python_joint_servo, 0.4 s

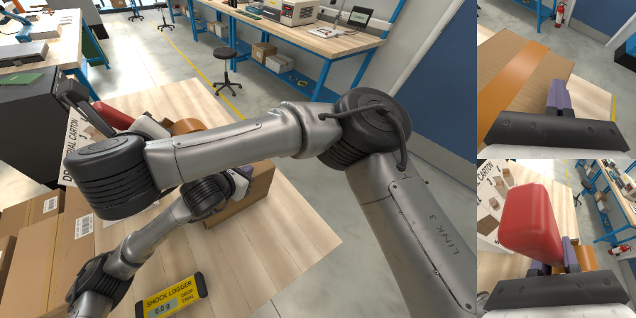R joints 106 5 -86 104 -139 95 54, 532 104 390, 91 7 -42, 31 -77 55, 22. L joints 52 12 -53 112 -145 66 25, 519 -104 216, 53 -72 -45, -79 -61 5, 0. Torso joints 280. Base. Head -12 50. Camera 236 -16 625, 63 -13 -77, -21 -98 0
right.servo_j([1.849, 0.082, -1.495, 1.811, -2.419, 1.665, 0.937])
right.gripper.move(0.022)
left.servo_j([0.902, 0.204, -0.933, 1.959, -2.526, 1.152, 0.439])
left.gripper.move(0.000)
torso.move(0.280)
base.move(0.000, 0.000, 0.000)
head.move(-0.210, 0.872)

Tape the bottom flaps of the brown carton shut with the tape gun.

right.servo_j([1.943, -0.194, -1.654, 1.657, -2.399, 1.719, 0.921])
right.gripper.move(0.000)
left.servo_j([0.898, 0.205, -0.938, 1.957, -2.525, 1.158, 0.440])
head.move(-0.212, 0.872)
